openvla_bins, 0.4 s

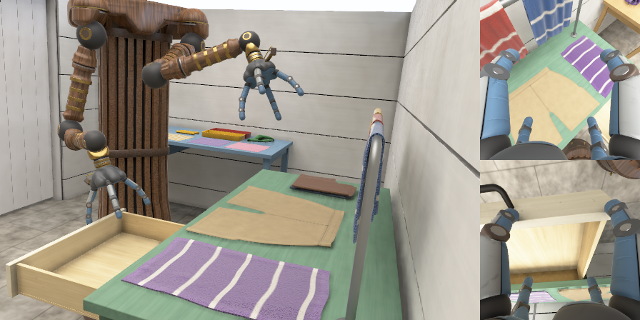R -463 195 1449, 30 95 7, 90 -31 29, 195, tips 0 -111 178, 120 -8 174, 0 109 179, -109 0 179. L 108 -197 1332, 25 89 -38, -33 -29 -90, 195, tips 0 110 179, 110 0 179, 0 -110 179, -110 0 179. Base. Camera 1343, 7 -97 -22

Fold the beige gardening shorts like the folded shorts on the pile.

185 116 86 107 146 106 255 128 128 128 122 131 130 128 128 128 128 128 128 129 128 128 128 128 128 255 128 128 128 128 128 128 128 128 128 128 128 128 128 128 128
